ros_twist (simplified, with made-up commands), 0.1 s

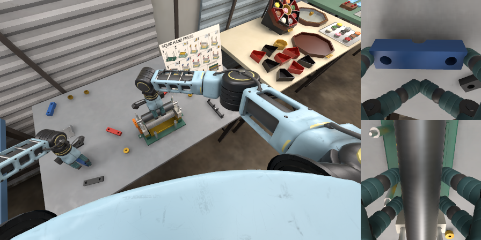R 491 30 156, 0 0 -100, 94 34 0, 36, tips 18 -26 130, 19 26 130, -19 26 130, -19 -26 130. L 349 456 36, -20 14 -97, -56 -83 0, 83, tips 18 47 131, 19 -52 131, -19 -6 124, -19 5 123. Base. Camera 119 -11 741, 46 -10 -88, -21 -98 0

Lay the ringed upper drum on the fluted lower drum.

right_twist: {linear: {x: 0.000, y: 0.000, z: 0.000}, angular: {x: 0.00, y: 0.00, z: 0.00}}
right_gripper: {position: 0.021}
right_thumb: {thumb_x: 0.000, thumb_y: 0.000, thumb_z: 0.000}
right_index: {index_x: 0.000, index_y: 0.000, index_z: 0.000}
right_middle: {middle_x: 0.000, middle_y: 0.000, middle_z: 0.000}
right_ring: {ring_x: 0.000, ring_y: 0.000, ring_z: 0.000}
left_twist: {linear: {x: 0.000, y: 0.000, z: 0.000}, angular: {x: 0.00, y: 0.00, z: 0.00}}
left_gripper: {position: 0.068}
left_thumb: {thumb_x: 0.000, thumb_y: 0.000, thumb_z: 0.000}
left_index: {index_x: 0.000, index_y: 0.000, index_z: 0.000}
left_middle: {middle_x: 0.000, middle_y: 0.000, middle_z: 0.000}
left_ring: {ring_x: 0.000, ring_y: 0.000, ring_z: 0.000}
cmd_vel: {linear: {x: 0.000, y: 0.000}, angular: {z: 0.00}}
